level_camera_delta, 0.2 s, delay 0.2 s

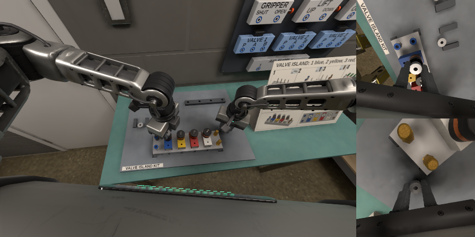R 211 483 253, 0 100 0, -91 0 42, 25. L -41 394 193, 0 100 0, 44 0 90, 24. Base. Head 4 57. Camera 1330, 0 84 54, 100 0 0

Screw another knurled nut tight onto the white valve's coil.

R500500500500500500477 L500504500500550500477 B500500500
